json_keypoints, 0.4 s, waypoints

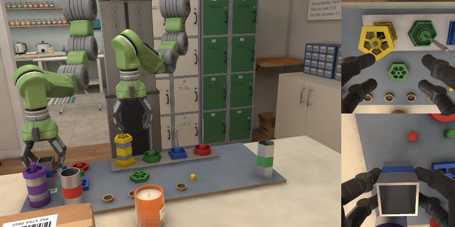R 545 -328 946, 0 0 -100, 6 100 0, 37, tips 19 -26 146, 18 27 147, -18 27 146, -18 -26 146. L 487 -60 1026, 0 0 -100, 3 100 0, 57, tips 19 37 147, 18 -36 146, -18 -36 146, -18 36 146. Base. Camera 1380 -141 1335, -93 21 -30, 23 97 -3
{"right": {"points": [545.0, -328.1, 1065.8, 543.3, -356.4, 945.8, 546.7, -299.8, 945.8], "thumb": [18.6, -26.2, 146.5], "index": [18.4, 26.5, 146.6], "middle": [-18.4, 26.5, 146.0], "ring": [-18.4, -26.4, 146.4]}, "left": {"points": [487.3, -60.1, 1145.9, 488.2, -21.7, 1025.9, 485.5, -98.5, 1026.0], "thumb": [18.7, 36.6, 146.8], "index": [18.4, -36.3, 146.4], "middle": [-18.4, -35.9, 146.1], "ring": [-18.4, 35.8, 146.2]}, "base": [0.0, 0.0, 0.000]}

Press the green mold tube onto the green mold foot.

{"right": {"points": [518.0, -198.9, 1148.8, 517.4, -219.7, 1028.7, 519.5, -177.6, 1028.8], "thumb": [18.6, -14.8, 143.0], "index": [18.4, 9.1, 141.1], "middle": [-18.4, 11.3, 141.5], "ring": [-18.4, -11.0, 141.8]}, "left": {"points": [573.3, 76.7, 1149.2, 573.8, 115.3, 1029.2, 572.4, 38.3, 1029.2], "thumb": [18.0, 37.2, 146.8], "index": [18.4, -37.3, 146.5], "middle": [-18.4, -36.3, 146.1], "ring": [-18.4, 36.2, 146.2]}}
